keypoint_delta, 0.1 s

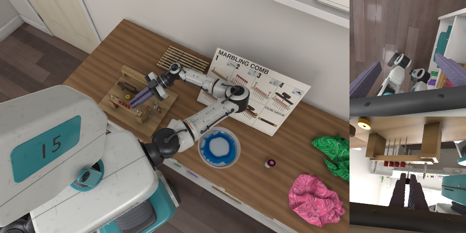R -196 866 430, -81 38 -45, 49 0 -87, 11. L -589 776 192, 0 100 0, 24 1 97, 128. Base. Camera 993, 0 92 39, 100 0 0

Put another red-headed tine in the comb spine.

R500519500497500506503500494 B500500500
